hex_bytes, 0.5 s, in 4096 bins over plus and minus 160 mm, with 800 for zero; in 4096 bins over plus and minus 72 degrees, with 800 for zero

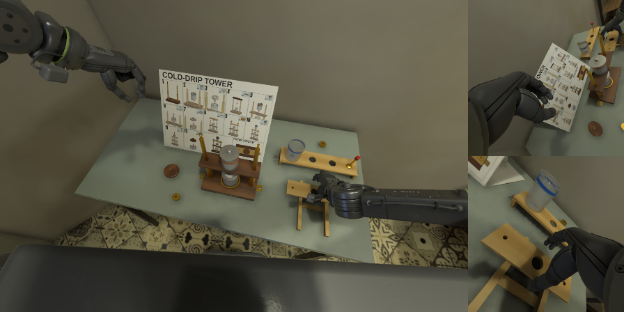R 289 634 248, 0 100 0, 22 0 98, 72, tips 12 -3 104, 20 81 105, 5 81 105, -9 34 55, -18 33 50. L -228 297 344, 0 100 0, -74 0 -68, 14, tips 12 -26 104, 20 -53 106, 6 -53 105, -8 -34 55, -18 -33 50. Base. Head 3 59. Camera 681, 0 85 52, 100 0 0

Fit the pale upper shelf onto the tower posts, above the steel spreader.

80B8037FF8008008001D4800800800800800800800800800800800800800800800800800800800800800D43800800800800800800800800800800800800800800800800800800800800
